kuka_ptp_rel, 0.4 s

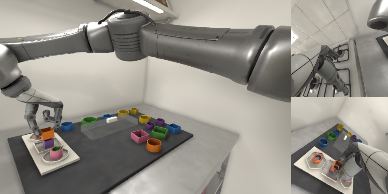R joints 94 44 -104 53 -89 103 -43, 704 -329 81, 0 0 -100, -43 -90 0, 16, tips 15 27 134, 16 71 135, 7 48 68, -12 47 60. L joints 86 35 -57 105 58 -100 79, 674 0 254, 0 0 -100, -100 0 0, 104, tips 9 10 133, 25 -112 135, 7 -113 135, -11 -113 131. Torso joints 669. Base. Camera 291 8 320, 27 -93 -23, -95 -30 9

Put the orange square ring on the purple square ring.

R: PTP_REL {A1 -0.76, A2 0.28, A3 0.13, A4 0.77, A5 0.08, A6 -0.80, A7 1.29}
R: GRIP(0.4)
L: PTP_REL {A1 0.00, A2 -0.02, A3 -0.01, A4 -0.06, A5 0.00, A6 0.02, A7 -0.03}
